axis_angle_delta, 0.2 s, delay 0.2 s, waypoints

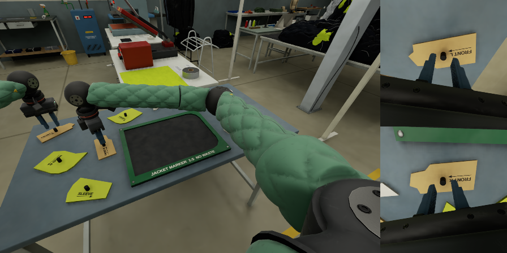R 763 36 43, 0 0 -100, -98 -18 0, 30. L 974 221 42, 0 0 -100, 0 100 0, 30. Base. Camera 141 -40 527, 67 -38 -63, -49 -87 1

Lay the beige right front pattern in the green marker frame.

right position: 0.2 -0.2 -1.7; rotation: -0.03 -0.15 -0.99 0.9
left position: 0.0 0.0 0.0; rotation: -0.18 -0.98 0.01 0.2
base: 0.0 0.0 0.0
